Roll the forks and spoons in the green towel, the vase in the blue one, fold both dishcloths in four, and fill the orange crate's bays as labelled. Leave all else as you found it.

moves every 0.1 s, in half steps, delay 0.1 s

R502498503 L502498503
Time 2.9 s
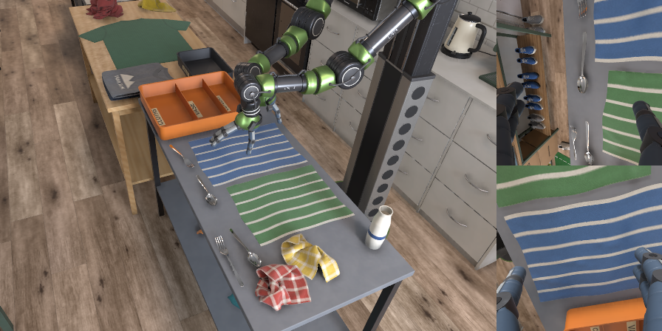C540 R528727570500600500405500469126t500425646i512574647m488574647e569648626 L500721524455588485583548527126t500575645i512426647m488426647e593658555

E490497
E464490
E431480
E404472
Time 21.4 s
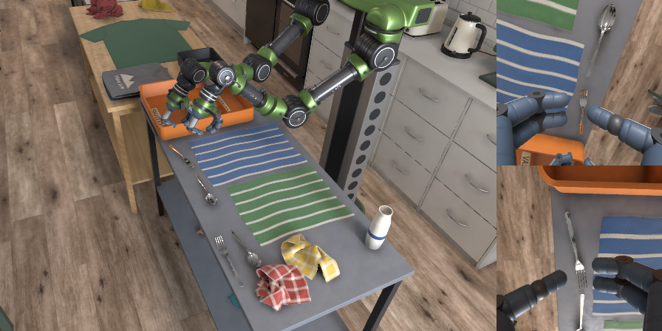C540 R446739576500600500585500553028t500477629i512522630m488522630e523705642 L475722542500600499418500443020t500517627i512481629m488481629e558714575

R504534491500496500500
R503532493
R503534493499496502500
R502534492
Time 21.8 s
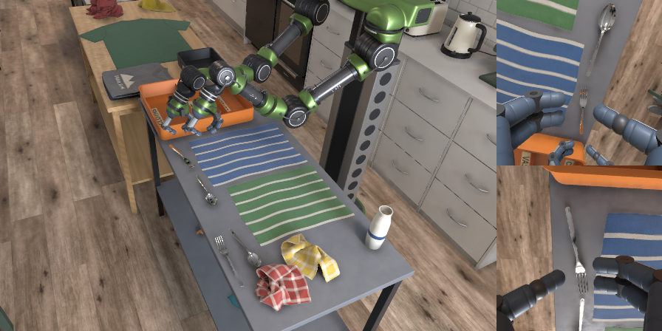C540 R447745574500600500584500555029t500476630i512523631m488523631e524705642 L475722542500600499418500443029t500524629i512477630m488477630e558714575

R502534490500496500500
R502532490
R502532492500496500500
R503534493
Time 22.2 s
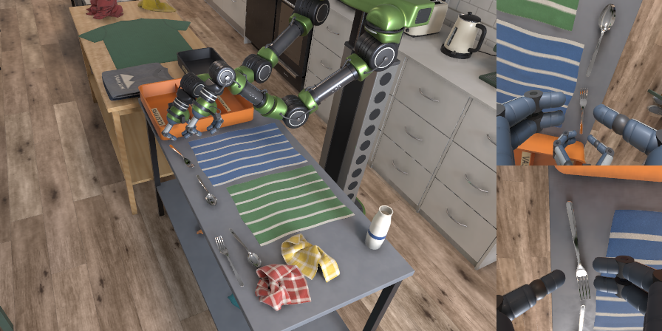C540 R447751572500600500582500557029t500476630i512522631m488522631e524705641 L475722542500600499418500443029t500524629i512477630m488477630e558714575

R503534493
R502534492499498502500
R502532492499496502500
R503520495
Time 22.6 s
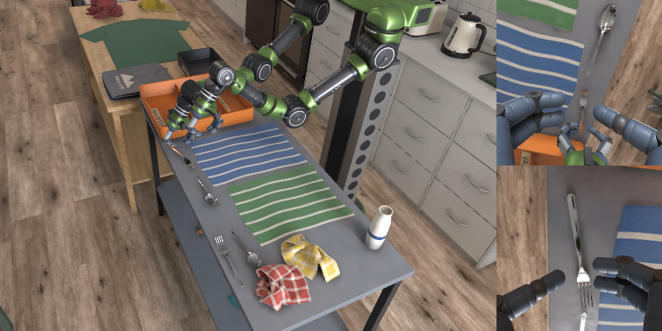C540 R447758570500600500582500558029t500476630i512522631m488522631e524703640 L475722542500600499418500443029t500524629i512477630m488477630e558714575

R503508499
hold
hold
hold
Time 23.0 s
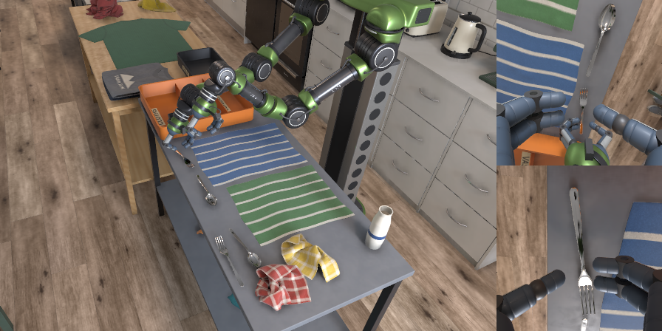C540 R447761569500600500581500559029t500476630i512522631m488522631e524703640 L475722542500600499418500443029t500524629i512477630m488477630e558714575

hold
R505496504
R506494507 L503496504
hold
hold
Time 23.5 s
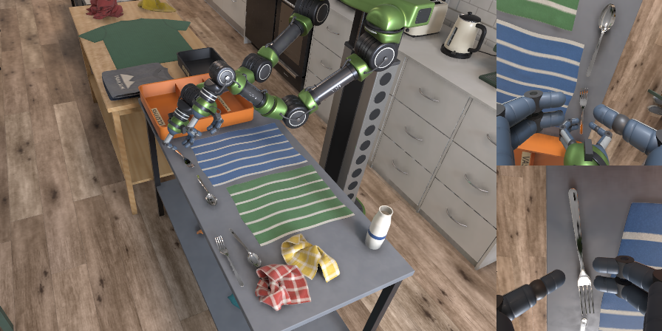C540 R447761569500600500581500559029t500476630i512522631m488522631e524703640 L475722542500600499418500443029t500524629i512477630m488477630e558714575

hold
hold
R504508502t500501500i500499500m500499500
R503516504t500504498i500497499m500497499
R503522504t500502499i500499499m500499499
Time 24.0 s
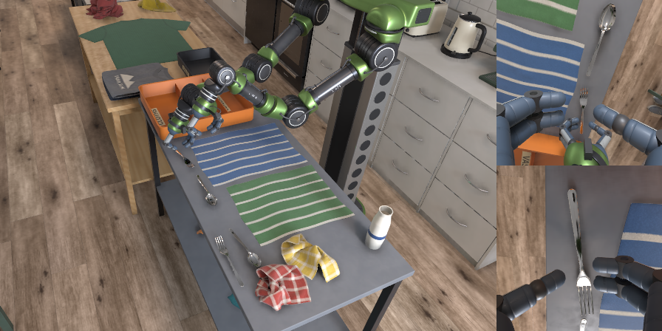C540 R447761569500600500581500559028t500477629i512522631m488522631e524704640 L475721542500600499418500443029t500524629i512477630m488477630e558714575

R503524504t500500501i500499500m500499500
R501524503t500499501i500500501m500500501
R501522503
R503520504
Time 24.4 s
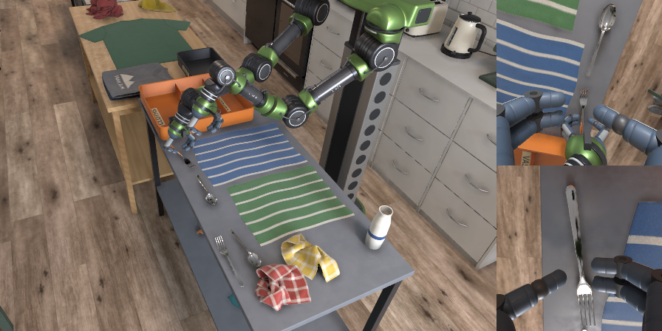C540 R447766569500600500581500559026t500478630i512521631m488521631e524703640 L475721542500600499418500443029t500524629i512477630m488477630e558714575

R503520504
R503516504
R503512504
R505510504
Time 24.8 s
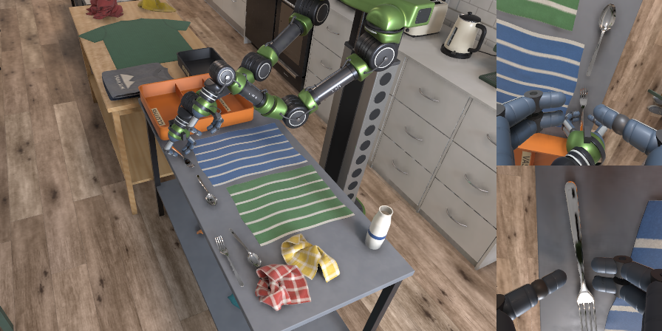C540 R447770569500600500581500559026t500478629i512521631m488521631e523702640 L475721542500600499418500443029t500524629i512477630m488477630e558714575

R503508504
R503508504e493490497
R505506504
R505506504
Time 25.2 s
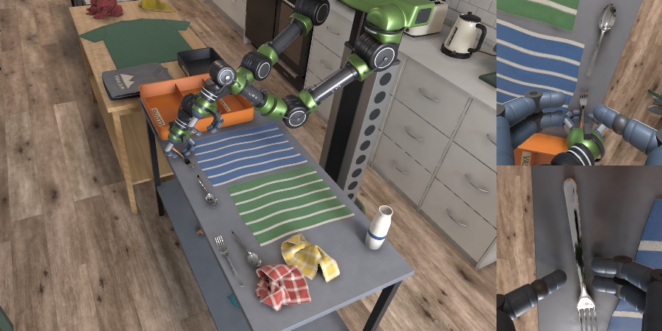C540 R447772569500600500581500559026t500478629i512521631m488521631e523701639 L475722542500600499418500443029t500524629i512477630m488477630e558714575

R505504504
L504498502
R505502504
Rt500499501
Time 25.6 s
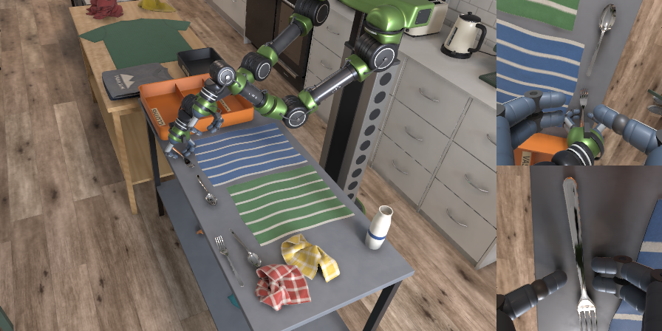C540 R446772569499600500581501559026t500478629i512521631m488521631e523702639 L475721542500600499418500443029t500524629i512477630m488477630e557715575

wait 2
Rt500504501i500495500m500495500
hold
Rt500504501i500495500m500495500
Rt500505501i500495500m500495500
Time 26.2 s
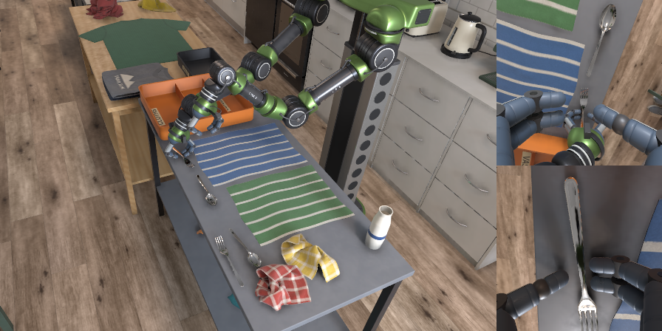C540 R446772569499600500581501559020t500481629i512518631m488518631e523701639 L475722542500600499418500443029t500524629i512477630m488477630e557715575

Rt500505500i500495500m500495500
Rt500505500i500495500m500495500
Rt500505500i500495499m500495499
Rt500504501i500495500m500495500
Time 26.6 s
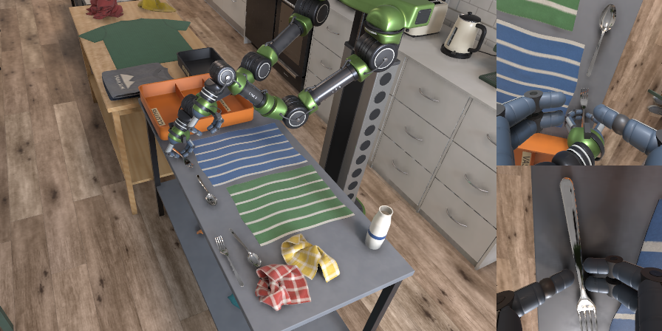C540 R446772569499600500581501559009t500487629i512512631m488512631e523701639 L475722542500600499418500443029t500524629i512477630m488477630e557715575

Rt500499501i500495500m500499500
Rt500501499i500499499m500499499
Rt500503498i500498498m500497498
Rt500503498i500499498m500498498
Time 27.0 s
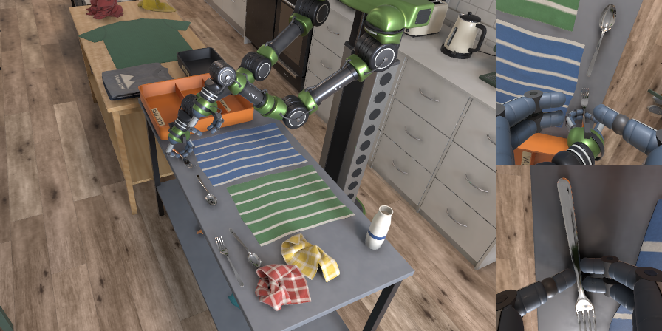C540 R446772569499600500581501559005t500488629i512510631m488510631e523701639 L475721542500600499418500443029t500524629i512477630m488477630e557715575

Rt500503499i500498499m500497499
hold
hold
hold
R505494504
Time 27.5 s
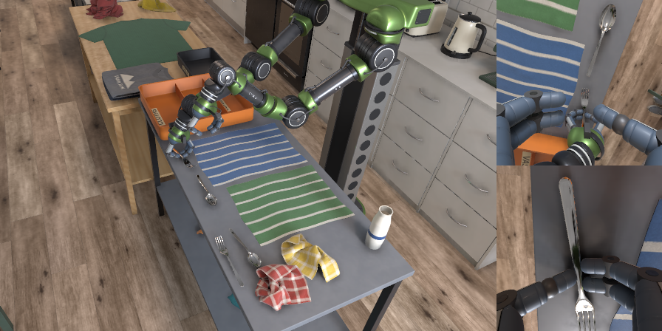C540 R446773569499600500581501559004t500489629i512510631m488510631e523701639 L475721542500600499418500443029t500524629i512477630m488477630e557715575

R506486505
R505478504
R505474504
R505474504
